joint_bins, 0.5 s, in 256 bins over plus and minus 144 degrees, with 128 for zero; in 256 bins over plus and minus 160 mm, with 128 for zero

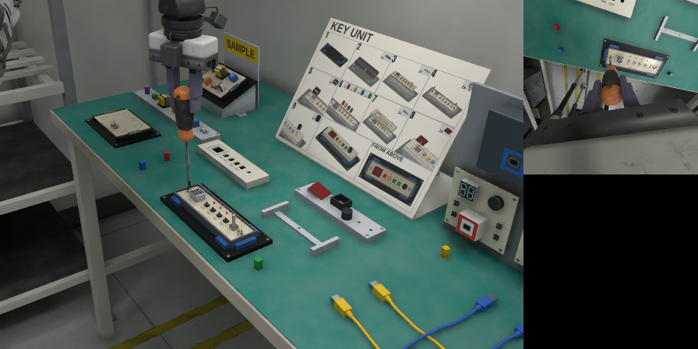R joints -56 109 79 132 67 85 -104, 566 -87 203, -2 -2 -100, 44 -90 0, 31. Torso joints 640. Base. Camera 101 -936 602, 52 70 -49, 81 -59 2

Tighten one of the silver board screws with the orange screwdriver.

128 126 129 129 130 128 99 50 129 128 128 128
